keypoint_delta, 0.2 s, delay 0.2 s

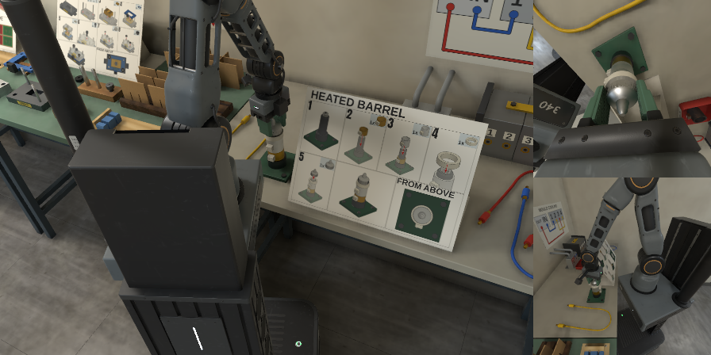R -61 803 1047, 1 100 0, 68 -1 73, 43. Base. Camera 1769, -7 69 72, 100 10 0

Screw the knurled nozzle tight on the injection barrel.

R500500500493500553506501447
